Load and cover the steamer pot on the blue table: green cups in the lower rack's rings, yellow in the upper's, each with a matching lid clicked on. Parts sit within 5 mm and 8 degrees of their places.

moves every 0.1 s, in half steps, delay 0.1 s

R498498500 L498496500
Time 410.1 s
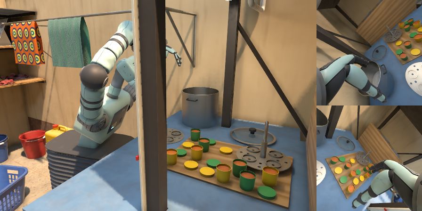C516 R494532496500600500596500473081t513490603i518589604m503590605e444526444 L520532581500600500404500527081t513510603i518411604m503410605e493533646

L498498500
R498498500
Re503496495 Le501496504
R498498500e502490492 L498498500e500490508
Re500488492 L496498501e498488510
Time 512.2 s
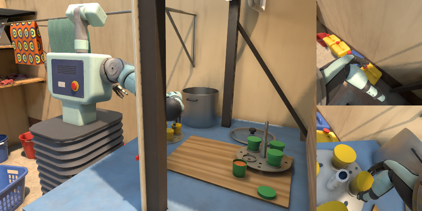C516 R525613552500600500533500594060t511505604i518577605m502577605e511561457 L442588628571570508544464418081t513510603i518411604m503410605e367599596

R542450470500520500500t502484498i500511499
R568462452500530500500t501490499
R580474438500536500500t501497499i499502499
R583484433500536500500
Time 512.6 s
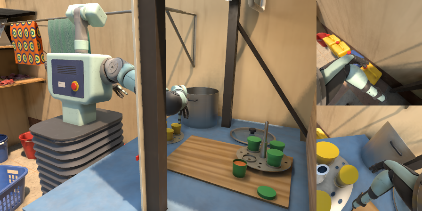C516 R536604544499600500549500587081t512489603i518589604m503589605e511554453 L442588628571569508544464418081t513510603i518411604m503410605e367599596

R581490430500536498500
R578494427498538498500e476500478
R576498425498538498500t500501501e477506483
R573500420498536498500e481502485
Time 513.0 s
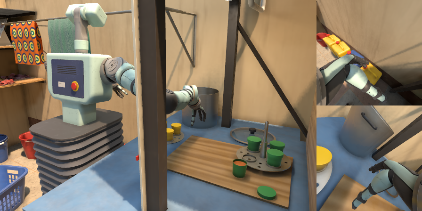C516 R554603529499600501571500570081t513489603i517586605m503589605e506550447 L442588628571569508544464418081t513510603i518411604m503410605e367599596

R570498415498536500500e483500486
R566498414498538500500e486500489
R561500411498538498500
R558498408498536498500
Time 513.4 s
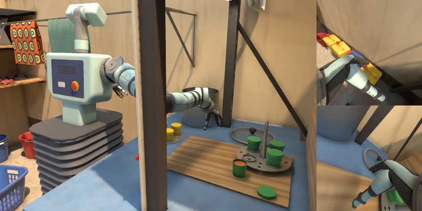C516 R570603511499600501588501548081t513490603i517586605m503589605e502550444 L442588628571570508544464418081t513510603i518411604m503410605e367599596

R552498405498536500500
R551498403498538500500
R545498399498538498500
R539500398498538498500
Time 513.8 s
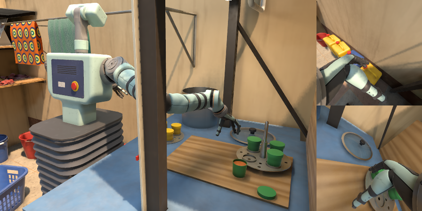C516 R582603490499600501597501523081t513490603i517586605m503589605e500550442 L442588628571570508544464418081t513510603i518411604m503410605e367599596

R535498397498536500500
R532498396498536500500
R526498393498538500500
R522498392498538498500
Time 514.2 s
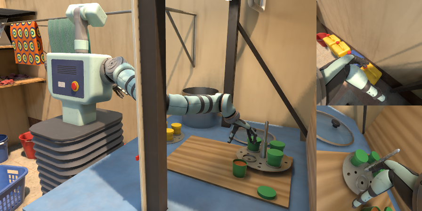C516 R589603468499600501600501495081t513490603i517586605m503589605e498549440 L442588628571570508544464418081t513510603i518411604m503410605e367599596

R518500391498536498500
R514500390498536500500
R508500391498538500500
R504502390498538500500
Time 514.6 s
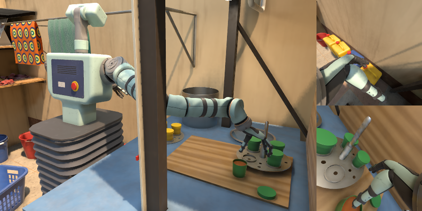C516 R594603444499600501595501468081t513490603i517586605m503589605e499549440 L442588628571570508544464418081t513510603i518411604m503410605e367599596

R500506391498536500500
R499508397498536500500
R496512417498530500500
R494516445498520500500
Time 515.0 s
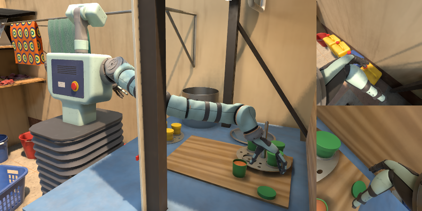C516 R594605422500600502583501444081t513490603i517586605m503590605e501549443 L442588628571570508544464418081t513510603i518411604m503410605e367599596

R494510472496510499500
hold
hold
R498496500500500500500
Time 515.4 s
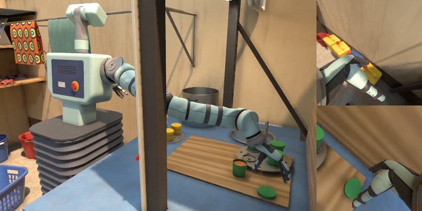C516 R594607417500600500579500439081t513490603i517586605m503589605e503550444 L442588628571570508544464418081t513510603i518411604m503410605e367599596

hold
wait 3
R498496502
hold
R498496502
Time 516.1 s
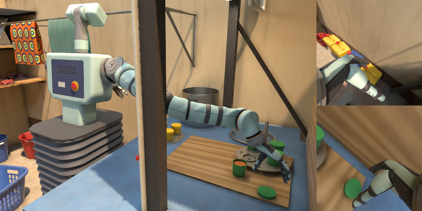C516 R594607417500600500579500439081t513490603i517586605m503589605e504550444 L442588628571570508544464418081t513510603i518411604m503410605e367599596

hold
hold
R494520499t500503501i500499500m500497500
R492546498t500506501i500497500m500495500
R492556498i500498500m500495500
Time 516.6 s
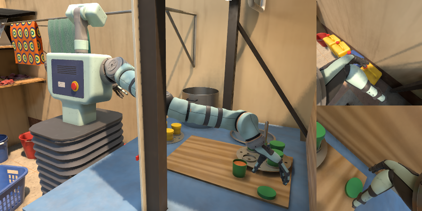C516 R594611417500600500579500439081t513491604i517584606m503588605e504551445 L442588628571570508544464418081t513510603i518411604m503410605e367599596

R494556499t500505500m500495500
R496544499t500505500m500495500
R496530501t500505500i501503498m500495500
R496518501t500506500i501508498m500495500
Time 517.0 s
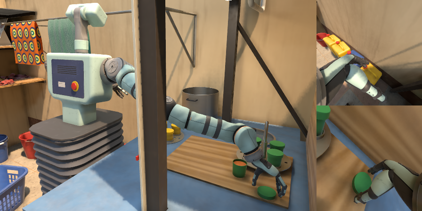C516 R593623417500600500579501439070t513498604i517579607m503582605e506557450 L442588628571570508544464418081t513510603i518411604m503410605e367599596

R496508499t500505500m500495500
Rt500505500i500507498m500495500
Rt500505500m500495500
Rt500505500m500495500
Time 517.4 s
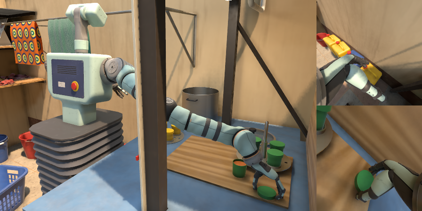C516 R593625417500600500579500439065t513504604i518587605m503576605e507559451 L442588628571570508544464418081t513510603i518411604m503410605e367599596

Rt500505500m500495500
R498492502t500503500i500498501m500499500
R497470503500504500500t500511500i500493502m500497500
R494446507500508500500t500518499i500488503m500494500
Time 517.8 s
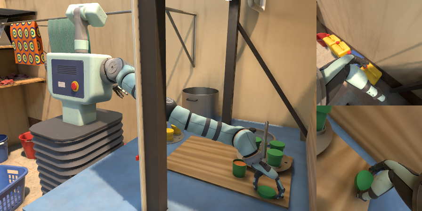C516 R593624417500600500579500439062t513506604i518586605m503574605e507559451 L442588628571570508544464418081t513510603i518411604m503410605e367599596

R484432527500516500500t500519498i500488502m500493499
R473428549500524500500i500491502m500489499
R465438566500528500500m501487498
R462452578500528500500t500516497
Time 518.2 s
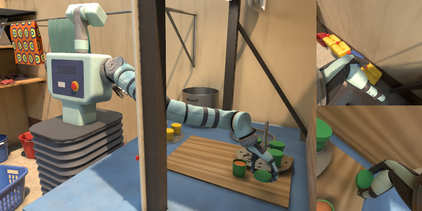C516 R589610424500600500570500428054t513511605i518578607m503576605e500553443 L442588628571570508544464418081t513510603i518411604m503410605e367599596

R461468583500528500500
R461478583502526502500
R467486566502520502500
R475492546502514502500
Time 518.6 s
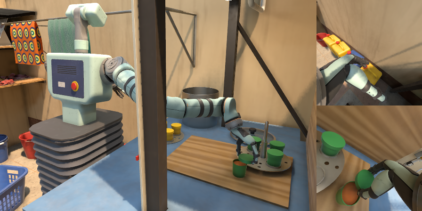C516 R582604442501600499554499416054t513510604i518578607m503575605e497551440 L442588628571570508544464418081t513510603i518411604m503410605e367599596

R486494526502508502500
hold
hold
hold
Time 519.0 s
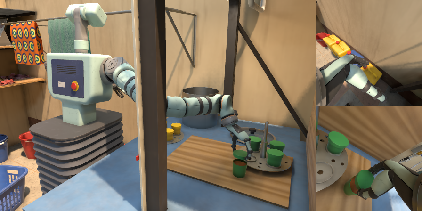C516 R579604446500600500550500413054t513510604i518578607m503575605e497551440 L442588628571570508544464418081t513510603i518411604m503410605e367599596

R497516503t501527495i499486501m501484498
R497534505t502535490i499480500m501481497
R497534503t502536490i499480500
R498526502t502538488i499480499m501480496
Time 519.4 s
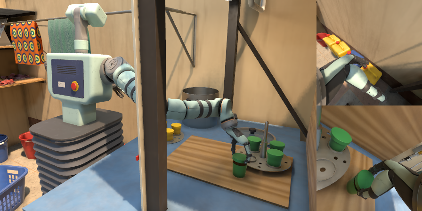C516 R579609447500600500550500413052t513510604i518575608m503575605e498553441 L442588628571570508544464418081t513510603i518411604m503410605e367599596

R498520500
R498514500
R496512501
R496512499
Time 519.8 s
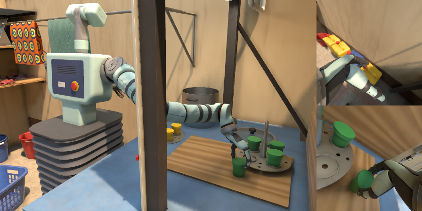C516 R579613447500600500550500413052t513511605i518575607m503575605e498556443 L442588628571570508544464418081t513510603i518411604m503410605e367599596

R498516500502500500500
R498520500
R498520498t503538488i499479499m500482497
R498518498
